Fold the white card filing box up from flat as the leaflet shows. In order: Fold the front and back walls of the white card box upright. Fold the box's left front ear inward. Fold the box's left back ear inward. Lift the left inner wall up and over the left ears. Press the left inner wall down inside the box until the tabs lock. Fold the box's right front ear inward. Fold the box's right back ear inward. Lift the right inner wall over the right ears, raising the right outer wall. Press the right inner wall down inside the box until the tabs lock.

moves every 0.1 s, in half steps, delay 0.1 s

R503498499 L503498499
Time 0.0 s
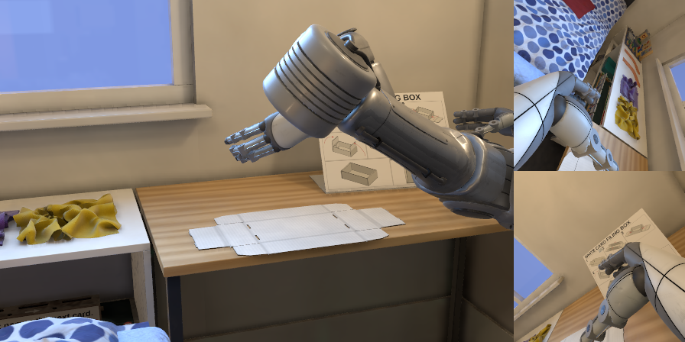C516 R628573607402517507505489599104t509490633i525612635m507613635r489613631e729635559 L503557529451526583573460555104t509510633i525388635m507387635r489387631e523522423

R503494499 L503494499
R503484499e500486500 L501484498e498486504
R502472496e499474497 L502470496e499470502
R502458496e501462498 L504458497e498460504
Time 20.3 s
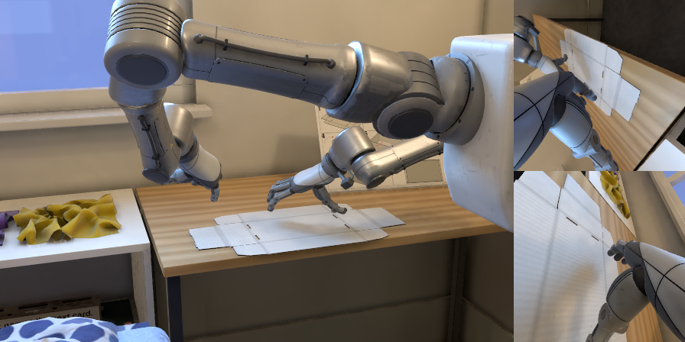C516 R533629606505594535402497521104t506462616i525641614m507641614r489641610e642566595 L465598563458559569410464476074t509510633i516388634m507453580r489457571e469511451

R505538494e495522488
R504528497e496516491
R504520500e495512493
R509512504
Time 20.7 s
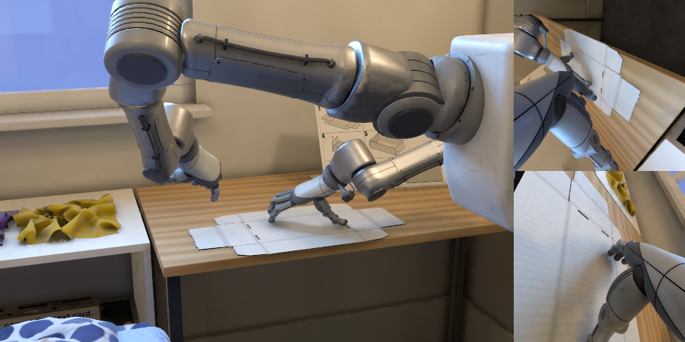C516 R534637605505594535402497521104t506462616i525641614m507641614r489641610e642570593 L465598563458559569410464476074t509510633i516388634m507453580r489457571e469511451

R526504524
R548504548
R560504563i500498501
R564502565 L505500503501498498500t500498501i500502501
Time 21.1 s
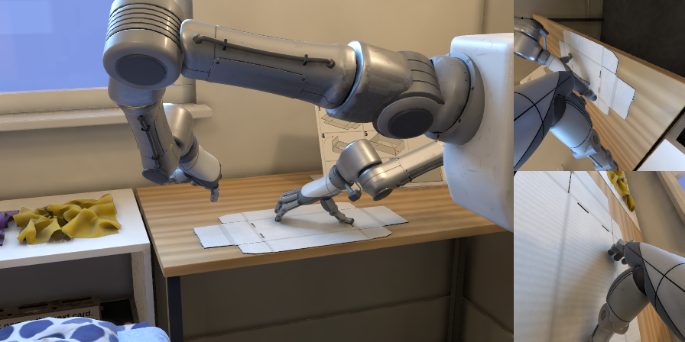C516 R541637613505594535402497521104t506461615i525642613m507641614r489641610e650569595 L465598563458559569410464476074t509510633i516388634m507453580r489457571e469511451

R549498549e539486515 L517508511504490488500
R530494529t500501501i500497503m500499502r500498501e521486511 L529516519504482478500t501497500i500504501
R514482512t500504503i500497502m500499501 L536520522504476473500t500497501i500507502
R504470500t499511508i500493504m500496502r500495505 L539518524503474472500t500486503i500517503m500500497r500500497
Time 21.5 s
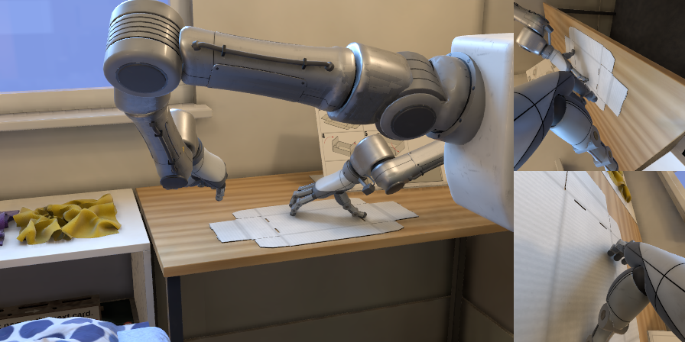C516 R548637620505594535402497521104t506462615i525640615m507640615r489640611e656567598 L469601566458562566409475467070t509508633i516392635m507453580r489457571e468514452

R501466489t498522513i500487507m500492503 L541516525502474474500t500501500i500502500m500499500r499500500
R501472480499502502500t497526513i500485508m500491504r500495505 L544514529500474473500t500502499i500498499m500500501r500500501
R503476477496502509500t500496496i500504499m500501502r500499501 L545514531498474472500t500503498i500495498
R504478475490500515500t499488495i500506499m500501503r500497503 L545512536497474474500t500498499i500501499e492568521
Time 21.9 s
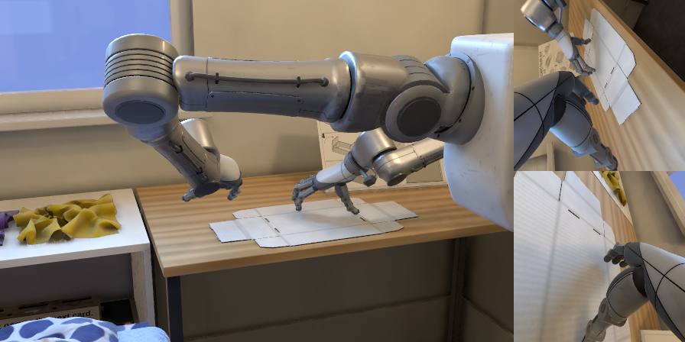C516 R548630617502594534403494522104t508482628i525627622m507633619r489635616e658565599 L479606573460572557415496447063t510504634i516397636m507453580r489457571e465528455

R504480475488500516500t499491497i500503500m500497505r500495504 L547512539496474476500t501497499i500502499e494574530
R504482475488500516500t500502502i500496504r500493505 L548514542494474477500t501496500i500503500
R503482472489500517500t500503501i500493506m500493506r500495504 L548512546492474476500t501495500i500503500
R503484472489502517500t501505501i500491507m500494505r500494504 L548510546492474476500t500490501i500510501m500500499r500500499
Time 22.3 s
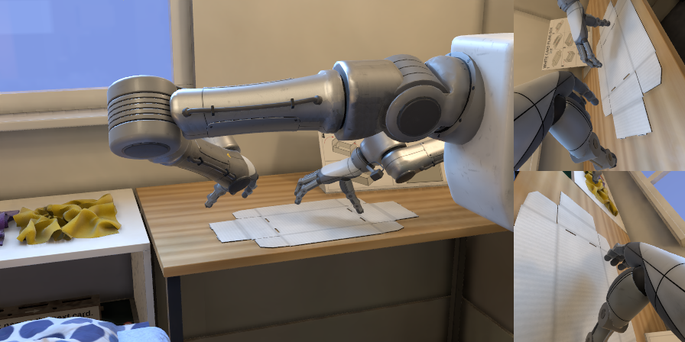C516 R548626611490596525404484523104t507474626i525629624m507629625r489628622e665568598 L489610582465582545428507431056t510499634i516400635m507453580r489457571e464542463

R504484473488502516500t501508502i500489507m500492505r500493505 L548510551491474478500t500499500i500501500m500500499r499500500
R503486472488500516500t501506502i500495504m500494504 L548510553489474477500t501498500i500502500m499500500r500500501
R503486472489500517500t501504501i500496503m500493505r500493504 L549512558487476476500t500498500i500501500m500500501r500500501
R504486473489502517500t500504502i500495503r500495503 L548512562487476478500t500487500i500512500m500500498r500500498
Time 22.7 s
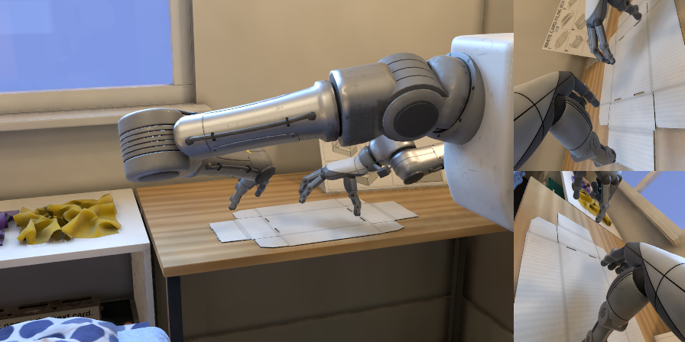C516 R547624606480596518406476525104t508482629i525620631m507622630r489621626e669572597 L498613591472590533443512419050t511495634i516404636m506453580r489457572e465552473

R503486472489500517500t501507504i500493504m500493504r500493504 L548512566484476479500t500499500i500499500m501500500r500500499
R504488470488500516500t501505503i500493504m500493503r500492503e519522489 L547510568485476477500t500500498i500499497
R504488470488500516500t500500499i500494502m500491502r500490502 L548512571485476477500t501500495i500500495m500500501r500500501
R503488472489500517500t500501500i500493501r500496501 L547514572484476479500t501497495i500503495
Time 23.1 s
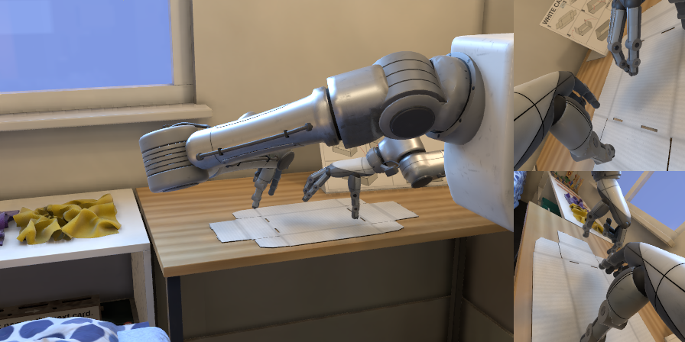C516 R547621600469594510410467528104t509488632i525612635m506613635r489612631e674578594 L508616606484597518461510409044t512491633i516408634m507453580r489457571e470562491

R504490470489502517500t500503502i500493500m500493500r500496500 L548514578482478478500t501496495i500504495
R504492470488502516500t501507503i501495499m500495500r500494500 L548514582482478478500t500494499i500505500
R502492470488500516500t501510502i501496498m500493500r500491500 L545516585481478479500t501483497i501517497m500500497r500500497
R503492468489500517500t502510501i500495499r500495500 L544518587481480479500t501499497i500501497m500500501r501500500
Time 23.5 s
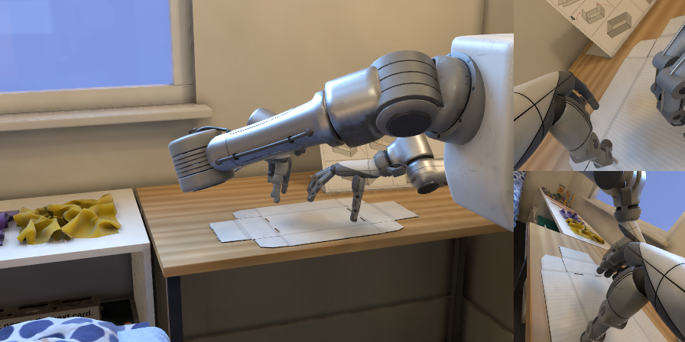C516 R547619593457590502415459532094t509492634i525601636m506604636r489604631e678586589 L519621623500600502478502403034t514484628i517415630m507453580r489457571e479568512

R502492470489500517500t501508500m500493500r500495500 L543518588481480479500t500502495i499497495m500500501r500500501
R502496470489500517500t501508500i500495500m500494500r500494500 L541516588483482480500i499495496
R503504472488502519500t502509500i500495500m500493500r500491500 L534514575486484484500t500500497i500502497
R504510475489502517500t501509500i500495500r500495500 L526512560490488488500t500498499
